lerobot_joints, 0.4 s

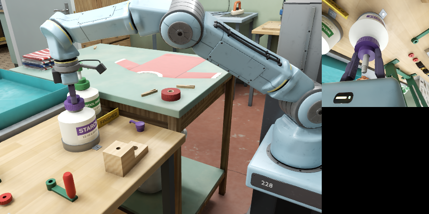R joints 52 51 -25 52 -9 96 -65, 370 -580 161, 0 1 -100, 58 81 1, 37. Torso joints 418. Base. Camera 844 51 475, -75 -51 -43, -55 84 -4
{"j1.pos": 51.8, "j2.pos": 51.4, "j3.pos": -25.3, "j4.pos": 52.4, "j5.pos": -8.9, "j6.pos": 95.8, "j7.pos": -65.5, "grip.pos": 51, "t1.pos": 418.1, "forward.pos": 0.0, "left.pos": 0.0, "turn_left.pos": 0.0}

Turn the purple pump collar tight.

{"j1.pos": 51.1, "j2.pos": 52.7, "j3.pos": -28.0, "j4.pos": 50.7, "j5.pos": -7.3, "j6.pos": 97.4, "j7.pos": -55.3, "grip.pos": 0, "t1.pos": 418.0, "forward.pos": 0.0, "left.pos": 0.0, "turn_left.pos": 0.0}
